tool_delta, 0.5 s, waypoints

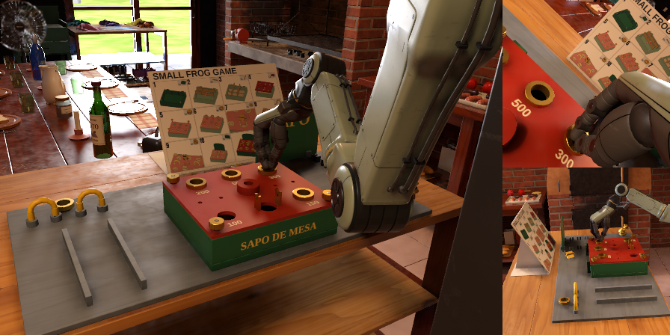R 58 405 982, 0 100 1, -65 0 76, 0, tips 20 51 148, 32 58 148, 7 56 147, -13 49 72. Base. Camera 522, 1 39 92, 100 -3 0

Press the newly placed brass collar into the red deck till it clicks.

R501505495500500500532t499475502i500532503m502530504r500499507 B500500500
